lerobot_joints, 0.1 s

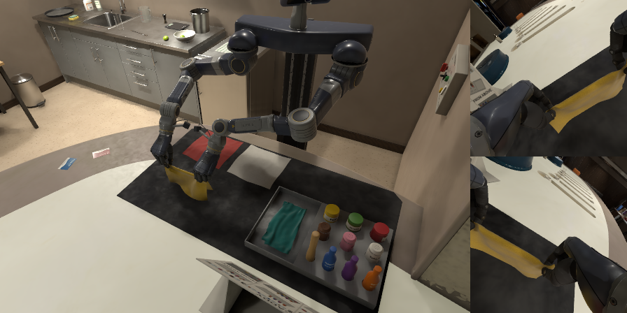R joints 92 70 -100 96 64 -44 20, 467 -418 120, 3 12 -99, 99 -14 1, 0, tips 16 39 124, 17 54 125, 7 45 63, -10 43 56, -22 42 51. L joints -23 76 -96 56 44 -63 87, 495 -239 121, -1 -12 -99, -99 17 -1, 0, tips 17 -40 123, 18 -54 124, 6 -45 63, -10 -43 56, -22 -41 51. Torso joints 790. Base. Camera 1193 233 989, -67 -31 -67, -38 92 -4
{"right_j1.pos": 92.2, "right_j2.pos": 70.1, "right_j3.pos": -100.4, "right_j4.pos": 95.7, "right_j5.pos": 63.5, "right_j6.pos": -44.1, "right_j7.pos": 19.5, "right_grip.pos": 0, "right_thumb_x.pos": 15.5, "right_thumb_y.pos": 38.8, "right_thumb_z.pos": 123.7, "right_index_x.pos": 16.6, "right_index_y.pos": 53.5, "right_index_z.pos": 124.6, "right_middle_x.pos": 6.8, "right_middle_y.pos": 44.7, "right_middle_z.pos": 63.0, "right_ring_x.pos": -10.2, "right_ring_y.pos": 42.8, "right_ring_z.pos": 55.8, "right_little_x.pos": -21.9, "right_little_y.pos": 41.9, "right_little_z.pos": 51.0, "left_j1.pos": -22.8, "left_j2.pos": 76.3, "left_j3.pos": -96.2, "left_j4.pos": 56.3, "left_j5.pos": 43.6, "left_j6.pos": -62.9, "left_j7.pos": 87.0, "left_grip.pos": 0, "left_thumb_x.pos": 16.7, "left_thumb_y.pos": -40.1, "left_thumb_z.pos": 123.2, "left_index_x.pos": 17.6, "left_index_y.pos": -54.2, "left_index_z.pos": 124.2, "left_middle_x.pos": 6.4, "left_middle_y.pos": -44.9, "left_middle_z.pos": 62.9, "left_ring_x.pos": -9.9, "left_ring_y.pos": -43.3, "left_ring_z.pos": 56.1, "left_little_x.pos": -22.0, "left_little_y.pos": -41.5, "left_little_z.pos": 50.6, "t1.pos": 790.1, "forward.pos": 0.0, "left.pos": 0.0, "turn_left.pos": 0.0}

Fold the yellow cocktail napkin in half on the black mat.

{"right_j1.pos": 88.1, "right_j2.pos": 69.3, "right_j3.pos": -99.6, "right_j4.pos": 96.3, "right_j5.pos": 59.4, "right_j6.pos": -45.7, "right_j7.pos": 25.1, "right_grip.pos": 0, "right_thumb_x.pos": 15.7, "right_thumb_y.pos": 44.3, "right_thumb_z.pos": 122.3, "right_index_x.pos": 17.4, "right_index_y.pos": 48.1, "right_index_z.pos": 122.5, "right_middle_x.pos": 6.8, "right_middle_y.pos": 44.7, "right_middle_z.pos": 62.9, "right_ring_x.pos": -10.2, "right_ring_y.pos": 42.9, "right_ring_z.pos": 55.6, "right_little_x.pos": -21.5, "right_little_y.pos": 41.9, "right_little_z.pos": 51.0, "left_j1.pos": -18.4, "left_j2.pos": 76.6, "left_j3.pos": -96.9, "left_j4.pos": 59.0, "left_j5.pos": 44.0, "left_j6.pos": -61.9, "left_j7.pos": 85.5, "left_grip.pos": 0, "left_thumb_x.pos": 17.0, "left_thumb_y.pos": -54.9, "left_thumb_z.pos": 117.2, "left_index_x.pos": 19.4, "left_index_y.pos": -40.5, "left_index_z.pos": 118.2, "left_middle_x.pos": 6.4, "left_middle_y.pos": -44.8, "left_middle_z.pos": 63.3, "left_ring_x.pos": -9.8, "left_ring_y.pos": -42.9, "left_ring_z.pos": 56.6, "left_little_x.pos": -21.5, "left_little_y.pos": -41.3, "left_little_z.pos": 50.8, "t1.pos": 789.7, "forward.pos": 0.1, "left.pos": 0.0, "turn_left.pos": 0.0}
